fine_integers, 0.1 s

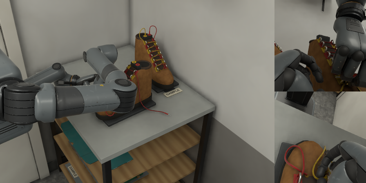R 534 42 94, 48 -14 -86, -74 47 -49, 0, tips 17 38 107, 24 52 109, 6 45 63, -13 42 57. L 537 105 80, 23 -85 -47, -80 10 -59, 3, tips 18 -32 108, 25 -60 109, 6 -44 75, -13 -41 67. Base. Camera -100 -944 951, 51 64 -58, 78 -62 0
53421,4208,9403,-13565,23630,-5236,0,1681,3800,10692,2439,5220,10899,560,4510,6324,-1348,4212,5707,53659,10517,7971,13002,-20927,14241,292,1764,-3234,10762,2513,-5995,10864,560,-4358,7453,-1313,-4051,6683,0,0,0

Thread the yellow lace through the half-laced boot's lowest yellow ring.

53516,4707,9396,-12939,23518,-4624,0,1850,4282,10495,2394,4564,10521,560,4512,6315,-1337,4215,5699,53685,10538,7937,12972,-20932,14231,296,1767,-3215,10772,2508,-6006,10871,560,-4367,7384,-1316,-4067,6674,3,0,3
